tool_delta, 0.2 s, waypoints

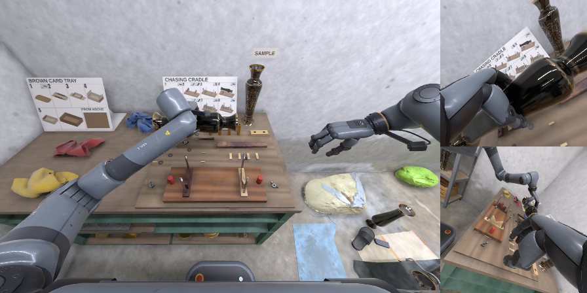R 352 380 332, -23 97 5, -96 -24 17, 39, tips 17 19 124, 26 74 124, 6 74 124, -13 40 66. L -109 387 498, 2 98 19, 2 19 -98, 63, tips 17 -2 124, 27 -82 125, 6 -80 124, -15 -79 121. Base. Head 0 47. Camera 601, 0 73 68, 100 0 0

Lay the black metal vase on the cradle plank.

R501500499500500500501t500500499i500500500m500500500r500500500 L517540483501500500485t502468498i498520497m500508498r500505499 B500500500
